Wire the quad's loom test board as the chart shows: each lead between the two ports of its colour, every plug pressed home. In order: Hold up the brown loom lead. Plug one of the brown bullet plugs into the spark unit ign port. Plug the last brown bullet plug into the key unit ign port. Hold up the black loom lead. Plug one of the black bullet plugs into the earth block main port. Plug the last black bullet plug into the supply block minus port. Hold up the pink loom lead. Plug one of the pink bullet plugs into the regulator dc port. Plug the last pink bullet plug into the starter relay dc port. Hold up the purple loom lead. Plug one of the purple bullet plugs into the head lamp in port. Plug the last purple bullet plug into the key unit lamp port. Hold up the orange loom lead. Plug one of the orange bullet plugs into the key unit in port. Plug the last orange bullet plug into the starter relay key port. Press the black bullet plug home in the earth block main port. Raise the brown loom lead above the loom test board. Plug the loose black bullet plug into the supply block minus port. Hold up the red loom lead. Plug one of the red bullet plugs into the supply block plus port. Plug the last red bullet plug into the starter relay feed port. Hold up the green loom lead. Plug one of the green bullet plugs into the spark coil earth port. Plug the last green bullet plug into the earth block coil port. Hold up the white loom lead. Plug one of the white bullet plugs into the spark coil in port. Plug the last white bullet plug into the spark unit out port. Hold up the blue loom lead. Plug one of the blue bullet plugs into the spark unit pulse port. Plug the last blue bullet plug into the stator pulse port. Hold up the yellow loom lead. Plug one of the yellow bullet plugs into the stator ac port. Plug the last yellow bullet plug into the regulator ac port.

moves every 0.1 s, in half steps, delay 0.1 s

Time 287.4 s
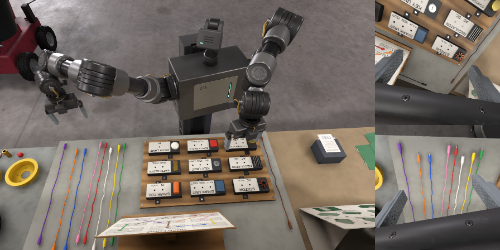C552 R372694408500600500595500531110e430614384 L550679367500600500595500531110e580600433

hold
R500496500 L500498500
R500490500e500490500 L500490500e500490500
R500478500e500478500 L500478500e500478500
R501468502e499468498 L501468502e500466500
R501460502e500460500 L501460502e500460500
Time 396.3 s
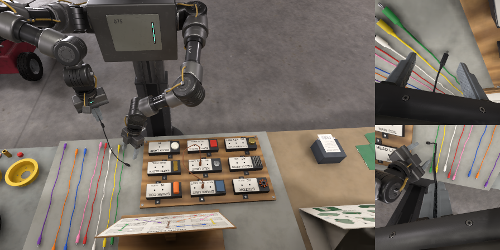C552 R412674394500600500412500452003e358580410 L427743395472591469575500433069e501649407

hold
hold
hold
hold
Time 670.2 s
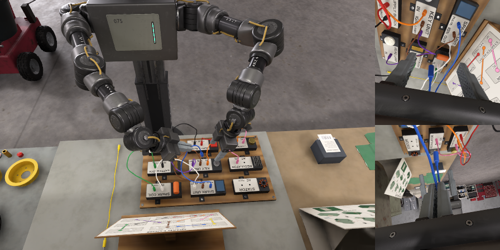C552 R503679363575562524469500595003e416626406 L527695369470595496515500401070e569608427

hold
hold
hold
hold
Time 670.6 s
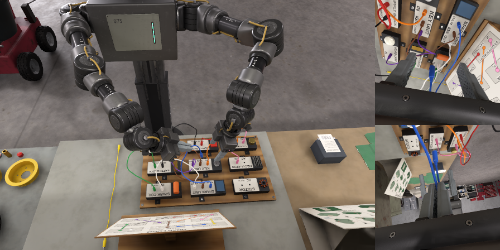C552 R503679363575562524469500595003e416626406 L526695369470595496515500401070e569608427

hold
hold
hold
hold
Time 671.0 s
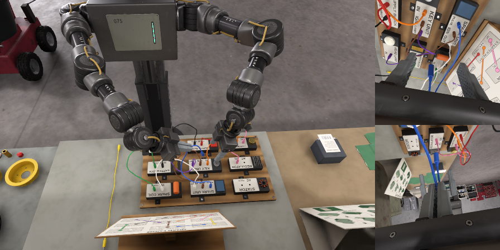C552 R503679363575562524469500595003e416626406 L526695369470595496515500401070e569608427

L482506500500500498474
L462514500500500496500
L450518499500502496500
L449518497500502496500
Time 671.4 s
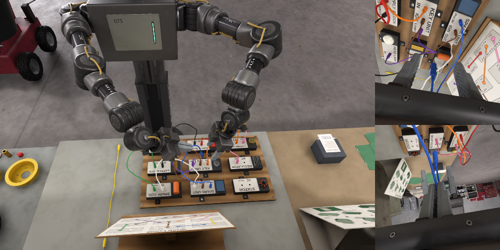C552 R503679363575562524469500595003e416626406 L520697369471596496514500401044e566609425

L455516494
L465512495
L480506498
hold
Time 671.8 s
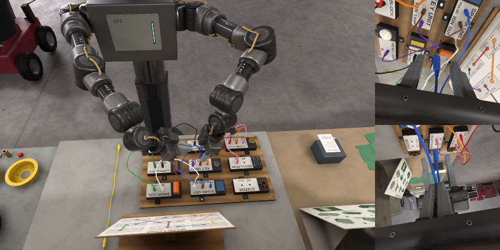C552 R503679363575562524469500595003e416626406 L513700367473596496514500401044e561611421

hold
L500500502500500500460
L500500500500500500460
L500500500500500500460
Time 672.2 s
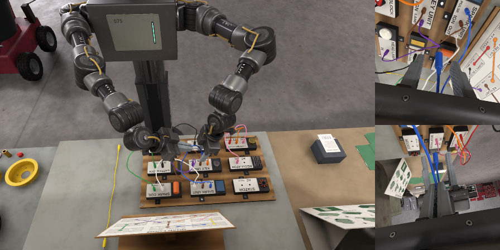C552 R503679363575562524469500595003e416626406 L513700368472596496514500401033e561611421

L500500500500500500467
hold
hold
hold
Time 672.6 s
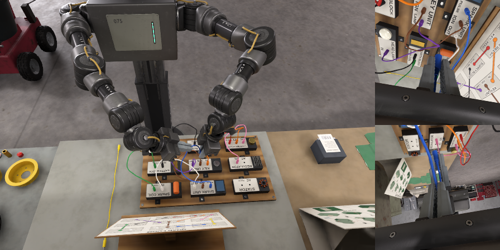C552 R503679363575562524469500595003e416626406 L513700368472596496514500401010e561611421

hold
hold
hold
R500498500500500500527
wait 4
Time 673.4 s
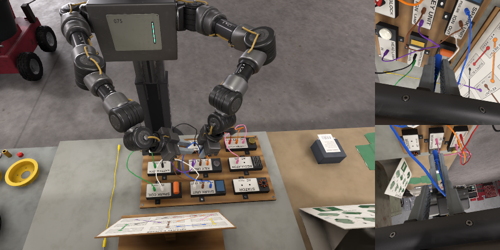C552 R503679363575562524469500595030e416625406 L513700368472596496514500401010e561611421

hold
hold
hold
R490496499 L512498497500496500500
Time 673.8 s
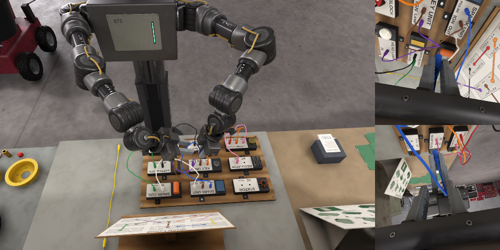C552 R503679363575562524469500595030e416625406 L513700368472596496514500401010e561611421

R471486495 L533498493498488502500
R443478491496496502514 L567498484496478504500
R413476492488492505500 L598500476495468509500e550508539
R394488504475482512500 L622498470493462513500
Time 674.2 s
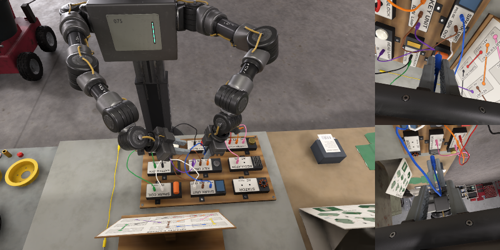C552 R495676362574563524467502594041e404621401 L522700365471595491525499403010e568612426

R385510519462468520500 L635498467493458515500
R386524531452458527500e411432493 L635506467493458515500
R389532535453454529500e426428501 L626522470493462513500
R389532535455450530500 L600544476495470511500
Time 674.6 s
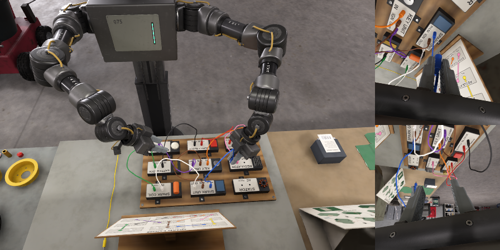C552 R472678366559579519446521581044e384609399 L549701358466591478551499414010e577617434

R385534533459446532500 L565570484497480508500
R386532531463446532500 L529588489498490504500
R384530531467444533500 L510596495
R384530531471442535500 L500596498
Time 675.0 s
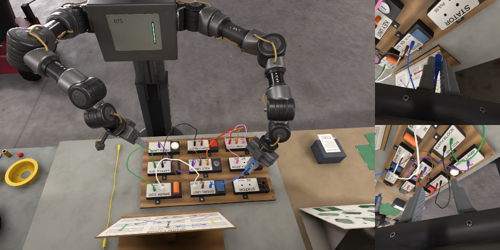C552 R449685372535593511416525548044e376596402 L562715355464589473562501421010e576629433

R385532533473442537500 L496598500
R391548533479446536500e493480507 L496588500
R400572530485454532500e485526491 L498570500
R418602524492466523500e476576478 L498544500
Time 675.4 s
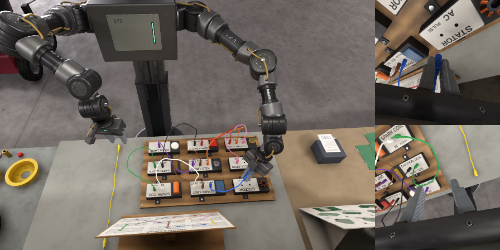C552 R426693379508600503401508508044e373593403 L562734356464589472562501421010e571641430

R443624516495482513500e475604474 L496520498
R461634510e486606479
R469634511e485618485
R473628513e479618492
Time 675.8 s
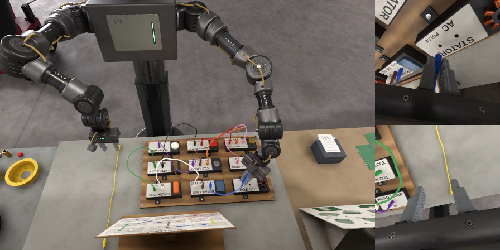C552 R415719382500600500400500496044e369615399 L561738355464589472562500421010e570643430

R475620510e476618500
R479598508e482590506
R484570506e487568507 L498500500
R492538503
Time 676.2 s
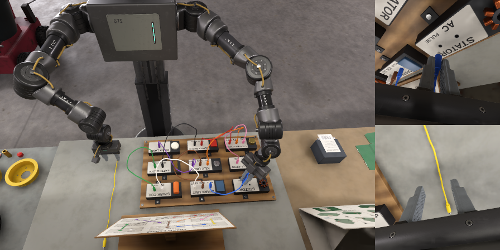C552 R410741384500600500400500497044e365634399 L562738355464589472562500421010e570643429

R498516502
hold
hold
hold
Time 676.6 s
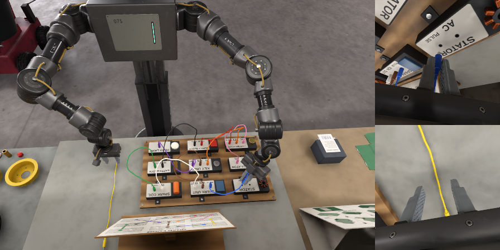C552 R410745384500600500400500497044e365636399 L562738355464589472562500421010e570643429

R500520496500500500480
R501542492
R503556492502500498500
R503552494e507550509 L500502500
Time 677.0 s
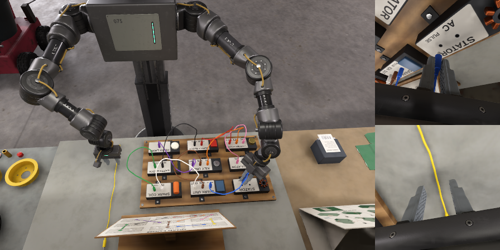C552 R410750383500600500400500497026e367642400 L561738355464589472562500421010e570643429

R502542498e503544510 L502512500500498498500
R498530500498500500476e501532508 L500524500
Re498516504 L500528500
R500504500 L500526500
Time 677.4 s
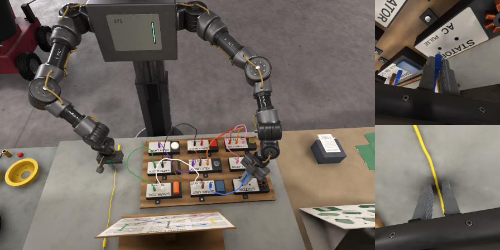C552 R410758383500600500400500497004e367648402 L562741355465590472562500422010e568646429

L500524500
L500526500
L500524500
R502502498
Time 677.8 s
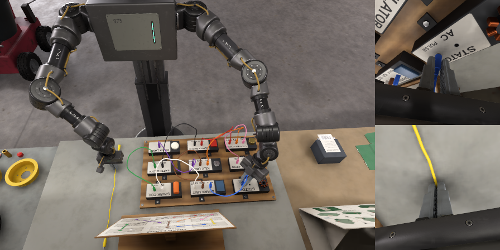C552 R410758383501600500400501497003e367649402 L562744355465589471562499422010e566649428

hold
hold
hold
L500504500
L500496500
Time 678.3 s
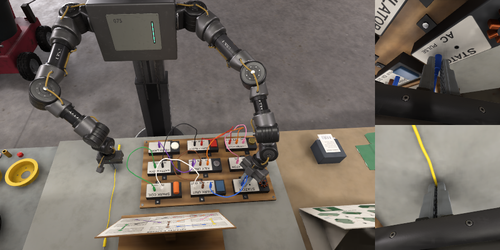C552 R410758383500600500400500497003e367649402 L562744355465589471562499422010e566649428

L500494500
hold
hold
hold
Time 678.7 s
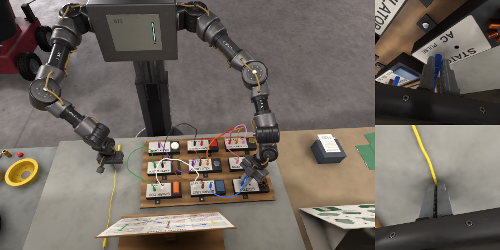C552 R410758383500600500400500497003e367649402 L562744355465590472562500422010e567648428

hold
L500492500
L500490500
L500488500500500500500
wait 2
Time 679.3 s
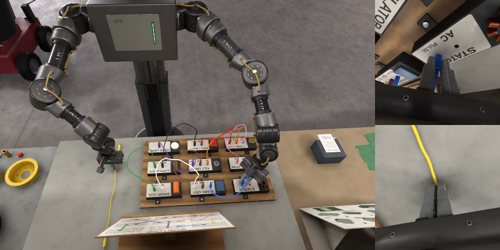C552 R410758383500600500400500497003e367649402 L562744355466590472562500422010e567648428

hold
L500484500
L500474500
L500470500
L500480502
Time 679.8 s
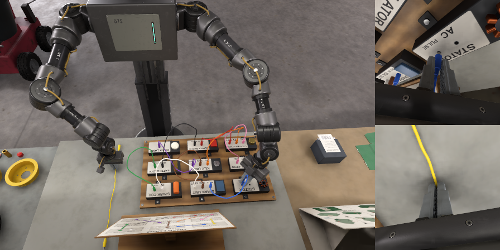C552 R410758383500600500400500497003e367649402 L562740355466590472563500422010e569645429

hold
L500498500
hold
hold
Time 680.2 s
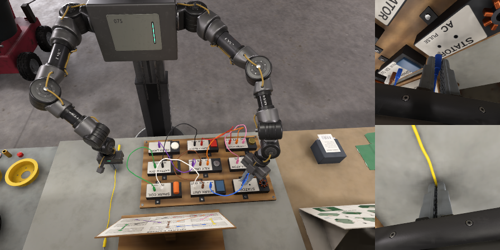C552 R410758383500600500400500497003e367649402 L562738355465590472562500422010e569644429

hold
hold
L500504500
L498504500
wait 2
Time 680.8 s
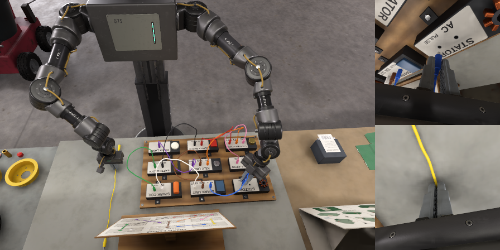C552 R410758383500600500400500497003e367649402 L562739355465590472562500422010e569644429

L500502500
L500512500
L500522500
L500526500
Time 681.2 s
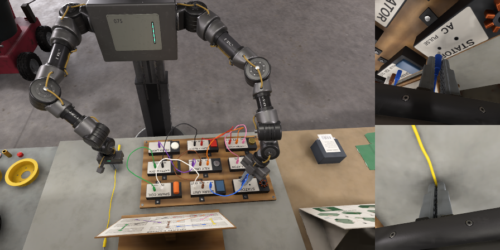C552 R410758383500600500400500497003e367649402 L562741355465590472562500422010e568646429

L500524500
L500522500
L500526500
L500526500502500498500
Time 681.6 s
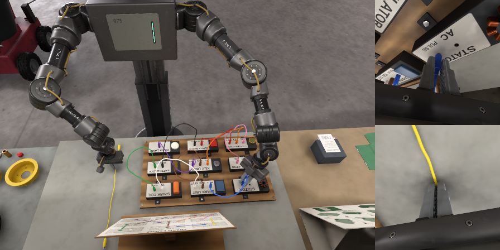C552 R410758383501600500400501497003e367649402 L562744355465589471562499422010e566649428

hold
L500516500
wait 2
L500506500
L500496500
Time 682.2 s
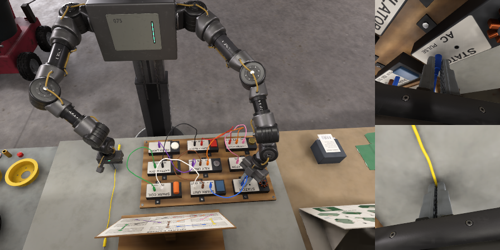C552 R410758383500600500400500497003e367649402 L562744355466590472562499422010e566649428

hold
hold
L498494500
hold
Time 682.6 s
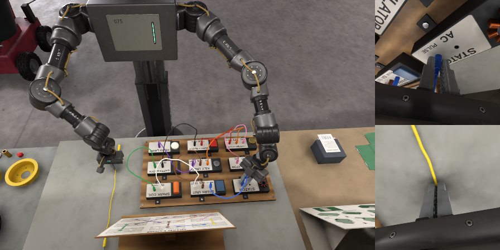C552 R410758383500600500400500497003e367649402 L562744355466590472562500422010e566648428

hold
R498478500 L500498500500500502513
R498450502 L500500500
R499416512500494500500
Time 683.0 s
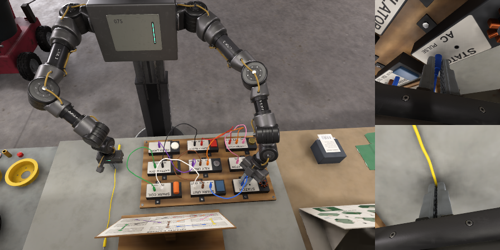C552 R410754383500600500400500497003e365645401 L562744355465590472563500422022e566649428

R502394526502488500500 L500498502
R504380542502480500500 L507482507
R503378556502474500500e477406494 L515460513
R502376564500468502500 L522432516e546438524
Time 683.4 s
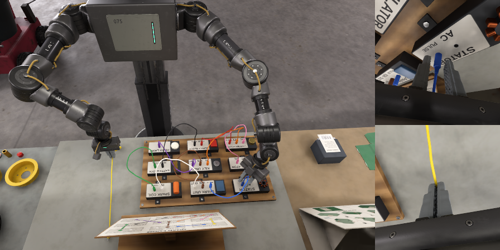C552 R410731390501600500401501484003e359629400 L563741356465590472563500422023e569645430

R502376566500468502500 L522412518
R502376566502470502500 L520388516
R500380564502470502500 L513374515
R499388554502472500500 L507362513
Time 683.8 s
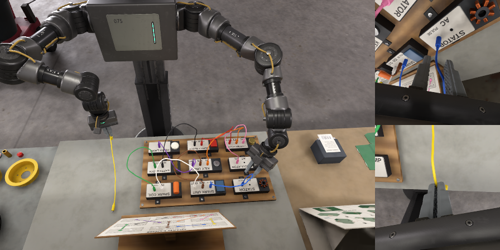C552 R411705404500600499407500463003e357609401 L567719359466590472563500422023e579629436

R500398544502478500500 L496366517
R501408530502486500500 L462382526502500500500e526426538
R501420514 L425408535502498500500
R500440504 L392446543502496500500
